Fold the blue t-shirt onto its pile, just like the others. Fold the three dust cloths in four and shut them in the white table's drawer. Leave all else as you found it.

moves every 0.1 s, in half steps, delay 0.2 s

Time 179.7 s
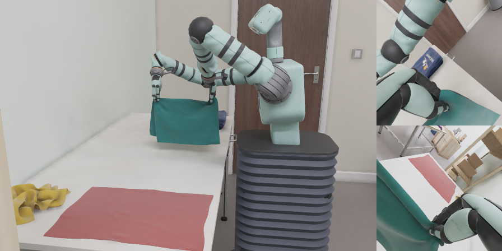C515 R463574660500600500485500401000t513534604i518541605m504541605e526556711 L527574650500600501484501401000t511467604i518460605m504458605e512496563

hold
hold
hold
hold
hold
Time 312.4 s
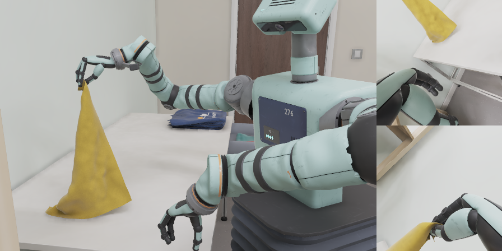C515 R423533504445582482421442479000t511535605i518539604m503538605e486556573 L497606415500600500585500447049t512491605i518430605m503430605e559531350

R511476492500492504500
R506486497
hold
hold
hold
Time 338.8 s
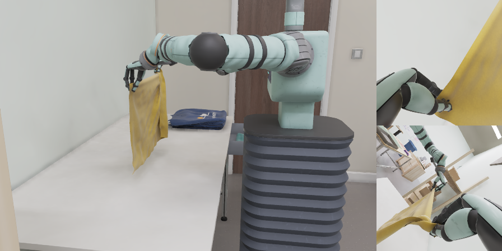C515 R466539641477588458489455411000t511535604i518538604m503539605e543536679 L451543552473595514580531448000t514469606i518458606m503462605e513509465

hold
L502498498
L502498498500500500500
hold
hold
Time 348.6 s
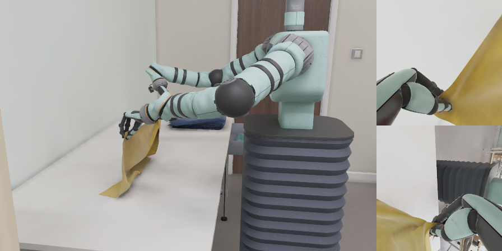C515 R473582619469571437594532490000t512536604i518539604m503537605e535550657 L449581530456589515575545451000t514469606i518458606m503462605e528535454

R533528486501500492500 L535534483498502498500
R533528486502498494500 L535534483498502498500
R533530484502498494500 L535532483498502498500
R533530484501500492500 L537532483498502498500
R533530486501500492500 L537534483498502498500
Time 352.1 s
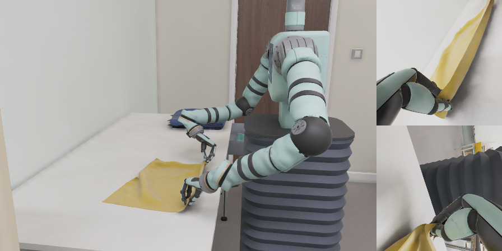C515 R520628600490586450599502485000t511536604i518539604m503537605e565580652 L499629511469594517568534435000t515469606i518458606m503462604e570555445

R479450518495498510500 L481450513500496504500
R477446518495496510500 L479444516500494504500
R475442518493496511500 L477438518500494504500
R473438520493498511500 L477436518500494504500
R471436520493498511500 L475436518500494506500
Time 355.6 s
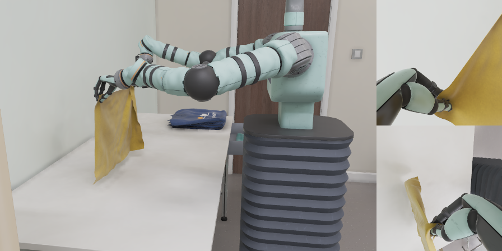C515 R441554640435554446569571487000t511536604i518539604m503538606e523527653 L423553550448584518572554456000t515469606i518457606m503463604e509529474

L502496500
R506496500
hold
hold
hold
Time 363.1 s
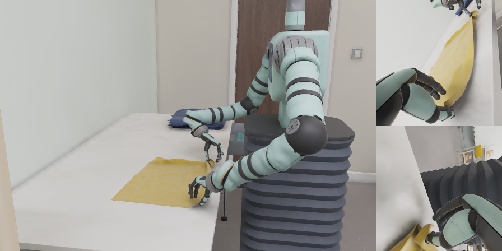C515 R526631609492587451599501486038t512515606i519565607m503567607e572581656 L508632519474594522555533423038t513486606i518435607m503435607e568555445

R510492501m500501500 L506492500500502498500t500501500i500498500
R510492501 L504490500
R508492501500502498500i500499500 L504490500
R508492501 L506492500i500501500
R508492499 L506492500
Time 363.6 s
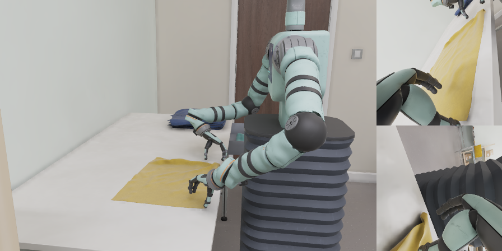C515 R528629609492587452599501486059t513503605i518576605m504575605e574580658 L509631518475594521554532422060t513497604i518424605m503425605e567553444

R510492499502500500500 L506490500498500498500
R510490501502502500500 L506492500
R508490501 L504492498
R508492501 L506492500
R510494501500500498500 L506492500
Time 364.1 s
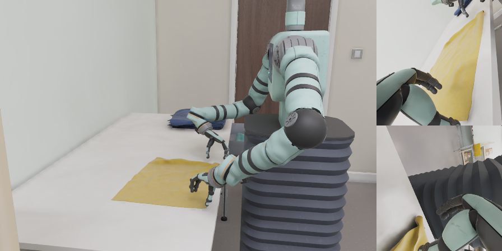C515 R530627609492588453599501485059t513503605i518575605m504575605e575580660 L510629518476595520555531422059t513497604i518425605m503425605e566551443

R510492501 L506490500
R506486502502502498500 L502486502498502498500
R500480502504506498500 L500480504496504498500
R496466504504510496500 L498466506496508498500
R494450502505514492500 L499454510494512498500
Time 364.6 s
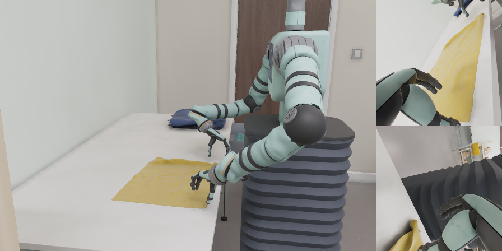C515 R532625609493589454599499483059t513503605i518575605m504575605e576579661 L511627518477595519554529421059t513497604i518425605m503425605e565548442

R482446497507518489500e473480518 L499450520492516499500
R471452492507522489500 L500452530492518497500
R463462489505528490500 L500462530494518496500
R459472485505530492500 L500472528496516496500
R454478481506530494500 L502476530496516496500
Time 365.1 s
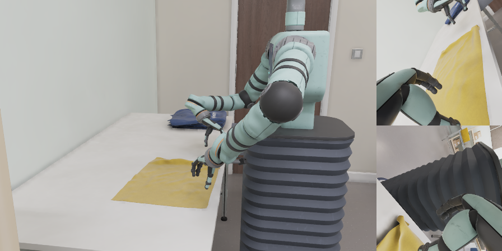C515 R527613609493592462594493466059t513503605i518575605m504575605e570575666 L511615523481597516543523413059t513497605i518425605m503425605e551535441

R452480481506532494500 L504478532496516496500
R450480480504532494500 L505478534496516496500
R448480480504530494500 L503478536496516496500
R448482480506530494500 L501478536494516496500
R448482480506532494500e472496474 L501478538494516496500e443470536
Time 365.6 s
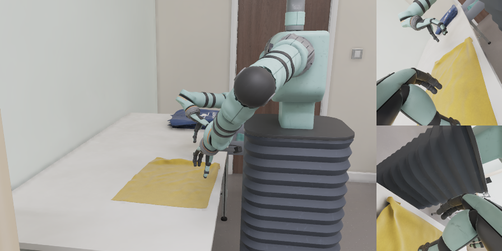C515 R513608603489595469579489439059t513503605i518575605m504575605e562572663 L511610531486598514530518406059t513497605i518425605m503425605e537527445

R448480480506532494500e472496472 L503478538496516496500e447470538
R450480480506532494500 L505478536496516498500e449470542
R450480480506530496500 L505478536496514498500
R448480480506530496500 L503480536496514496500
R448480480506532494500 L503480536494516496500
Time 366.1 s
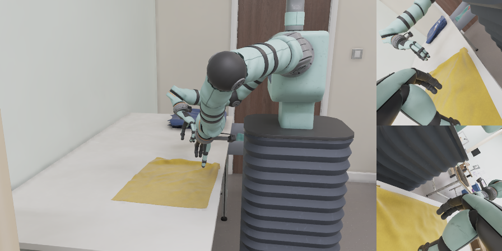C515 R498603597489597478556488418059t513503605i518575605m504575605e553570656 L511605541490599511516513402059t513497605i518425605m503425605e523520455

R448480480506532494500 L503478538494516496500
R449480482506532494500 L503478538496516496500
R450480480506532494500 L503478536496516498500
R448480480508530495500 L505478536494514498500
R448480480508530495500 L503480536494514496500
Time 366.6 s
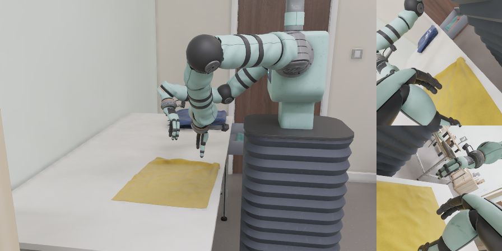C515 R483599592491599487529490405059t513503605i518575605m504575605e543566649 L511600551495600508502508400059t513497605i518425605m503425605e511510468

R448480480506532494500 L503480536496516496500
R448482480506532494500 L503478538496516498500
R448482480506532496500 L503478538494516498500
R451480482506530496500 L505480536494514496500
R457482483506528496500 L504482532496512496500
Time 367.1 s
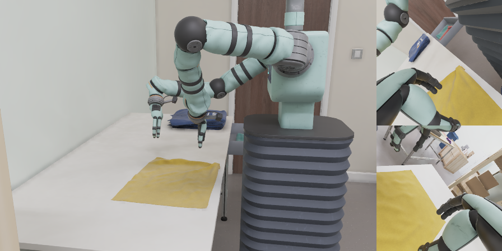C515 R468594586496600495499495400059t513503605i518575605m504575605e534558641 L512595561498600503487503401059t513497605i518425605m503425605e503499485

R463484485506524498500 L504484526498512498500
R475488490504516498500 L503488518498508500500
R488492495502510500500 L503490512498504500500
R496494496 L502494506500502500500
hold
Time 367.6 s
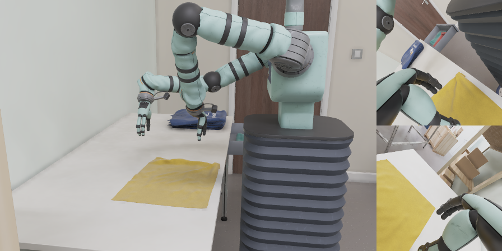C515 R457591582500600499478500403059t513503605i518575605m504575605e527549633 L512591568500600500477500403059t513497605i518425605m503425605e501490501

hold
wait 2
R500498502
hold
R500496502
hold
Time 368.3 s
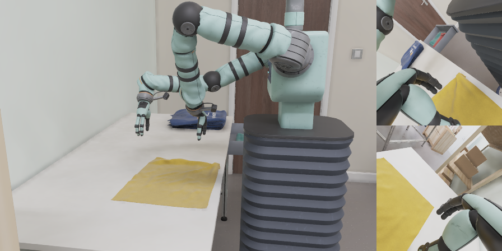C515 R456591582500600500477500403059t513503605i518575605m504575605e527549632 L512591568500600500477500403059t513497605i518425605m503425605e501489502

hold
hold
R504502500 L502502500
R504512500e499514492 L502512500e498514504
R502526502500500498500e497534492 L502526500e496528504
R502540500e496550498 L502540500500500498500e492544503
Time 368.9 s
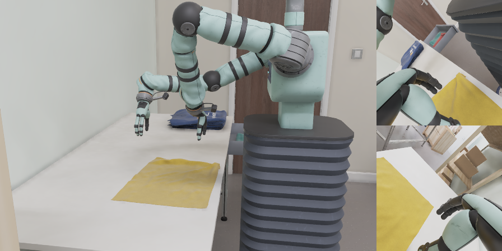C515 R456591582500600500477500403059t513503605i518575605m504575605e527549632 L512591568500600500477500403059t513497605i518425605m503425605e501489502

R502550500e496556500 L502548502e490552501
R502550500e496552502 L502548502e490554499
R502540500e496548504 L502542500e490548499
R504534502e494548504 L504536500e492542499
R504534502e494546506 L504532500e492540499
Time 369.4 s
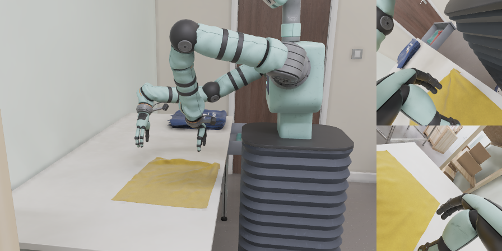C515 R456604582501600500476500403059t513503605i518575605m504575605e526562632 L512603568501600500476500403059t513497605i518425605m503425605e499502502

R504536500e494546506 L502536500e490542499
R502536500e492546507 L502538502e490544499
R502534502e493548509 L502536502e490544499
R502532502e493548511 L502534500e490542497
R504526500e491546513 L502526500e490536495
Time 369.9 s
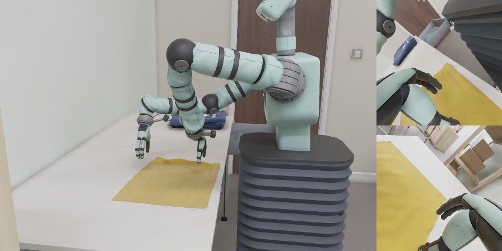C515 R456615582500600500476500403059t513503605i518575605m504575605e525576634 L512615568501600500477500403059t513497605i518425605m503425605e496514501

R504512500e489532513 L502514500e494524496
R502498500500500502500 L504502500500500502500e498510500
Le500500502
Re498496496 Le498500506
hold
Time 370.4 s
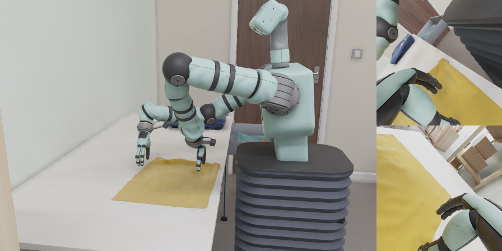C515 R456621582500600500476500403059t513503605i518575605m504575605e524586638 L512621568500600500477500403059t513497605i518425605m503425605e494522499

hold
R498504502 L500504504
R500514504500498500500 L506514506
R498524504 L513524507500498500500
R494532504500496500500 L517530509500496500500
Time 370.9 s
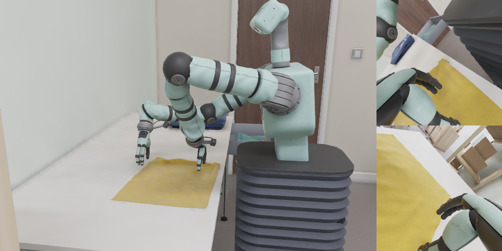C515 R456621582500600500477500403059t513503605i518575605m504575605e524586638 L512621568500600500477500403059t513497605i518425605m503425605e494523499

R492534507 L517534509500496500500
R492532507500496500500 L515534509500496500500
R496524506 L513526507500496500500
R498516502500498500500 L510516503
R502512502 L506512502
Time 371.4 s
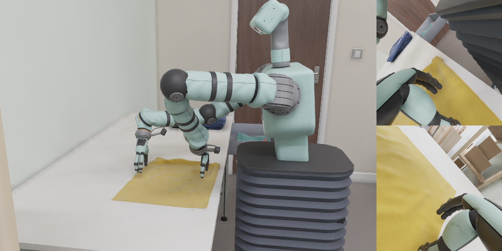C515 R454630584500600500480500402059t513503605i518575605m504575605e523586634 L515630571501600500479500402059t513497605i518425605m503425605e492535499

R504510502 L504510502
R502510502 L502512502
R502510502 L502512500
R502510500 L502512500
R504508500 L502508500
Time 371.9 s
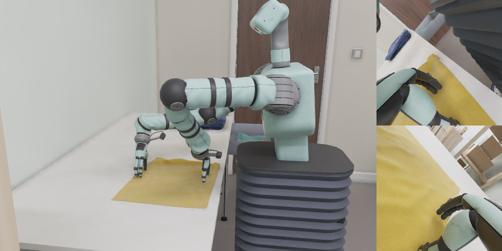C515 R453635584500600500481500402059t513503605i518575605m504575605e523585632 L516634571501600500480500402059t513497605i518425605m503425605e492541499

R504504500 L502504500
hold
hold
Rt500502499i500496500m500497500 Lt500497500i500503500m500503501
Rt500504499i500494500m500495500 Lt500495500i500505500m500505501
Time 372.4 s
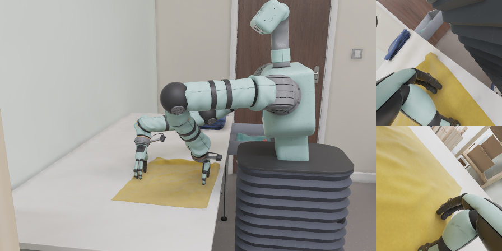C515 R453636584500600500481500402059t513503605i518575605m504575605e523585631 L517636571500600500480500402060t513497604i518425605m503425605e492543498

Rt500505500 Li500505500
Rt500506500i500495500m500495500 Lt500495500i500505500m500505500
Rt500506500i500495500m500495500 Lt500495500i500505500m500505500
Ri500495500 Li500505500m500505500
Rt500506500i500495500m500496500 Lt500495500i500505500m500505500
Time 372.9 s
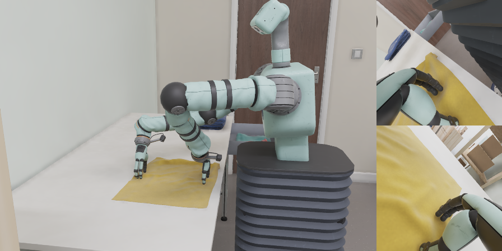C515 R453636584500600500481500402049t512507604i517569605m504570605e523586631 L517636571500600500480500402050t513493604i518431605m503429605e492543498

Ri500495500m500496500 Lt500495500i500505500m500505500
Rt500505500i500495500m500496500 Li500505500m500505500
Ri500496500m500496500 Lt500495500i500505500m500505500
Rt500504500i500496500m500496500 Li500505500m500505500
Rt500504500i500496500m500496500 Lt500495500i500505500m500504500
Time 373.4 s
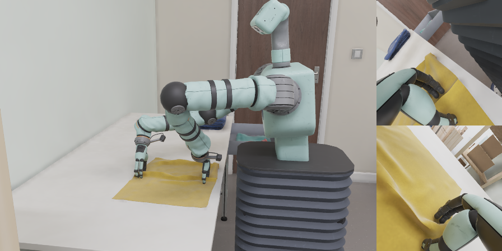C515 R453636584500600500481500402037t512513604i517563605m504563605e523585631 L517636571501600500480500402038t512488604i517438605m503436605e492543498

Ri500496500m500496500 Lt500495500i500505500m500505500
Rt500504500i500496500m500496500 Lt500495500i500505500m500504500
Rt500504500i500496500m500496500 Lt500495500i500505500m500505500
Rt500504500i500496500m500496500 Lt500495500i500505500m500505500
Rt500504500i500496500m500496500 Lt500495500i500505500m500505500
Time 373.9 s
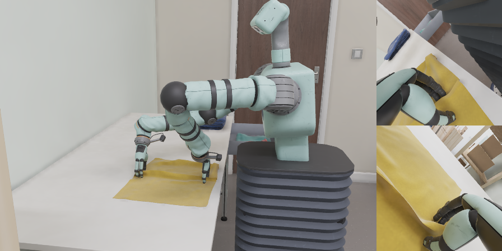C515 R453636584500600500481500402028t512517604i517558605m504557605e523585631 L517636571501600500480500402027t512483605i517445605m503443605e492543499

Rt500504500i500496500m500496500 Lt501494500i500505500m500505500
Rt500504500i500496500m500496500 Lt501494500i500506500m500505500
Rt500504500i500496500m500496500 Lt501494500i500506500m500505500
Rt500504500i500496500m500496500 Lt500494500i500506500m500505500
Rt500505500i500496500m500496500 Lt500494500i500506499m500505500
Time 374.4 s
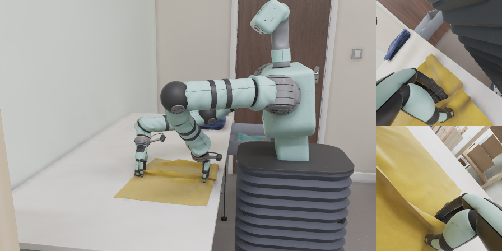C515 R453636584500600500481500402017t512521604i517552605m504551605e523585631 L517636571500600500480500402013t513477605i517452606m503451605e492543499

Ri500496500m500496500 Lt500494500i500507499m500505500
Rt501505500i500496500m500496500 Lt500493500m500505500
Rt501505500i500495500m500496500 Lt500493500m500505500
Rt500505500i500495500m500496500 Lt501490497i499506498m501504498
Rt500505500i500495500m500496500 Lt503473489i497517492m501509495
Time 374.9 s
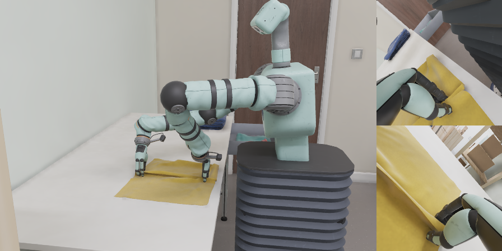C515 R453636584500600500481500402006t512527604i517546605m504545605e523585631 L517636571500600500480500402002t512472606i518459605m503457606e492542499

Rt500505500i500495499m500495500 Lt506460477i496526484m501514491
Rt500501500i500495499m500495500 Lt507457473i495528481m501515491
Rt502518494i499489495m500495497
Rt504533484i498479489m501490494
Rt506543473i497473482m501487490
